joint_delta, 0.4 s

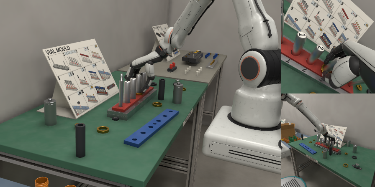R joints 37 25 113 60 33 -108, 588 -257 67, 4 3 -100, 100 7 4, 28, tips 24 50 172, 34 96 176, 6 103 177, -17 114 173, -39 117 155. Torso joints 507. Base. Camera 31 1015 480, 38 -88 -30, -91 -41 5

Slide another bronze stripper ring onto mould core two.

R500473497446514554536t498475505i497513502m500509501r500507500l501508500
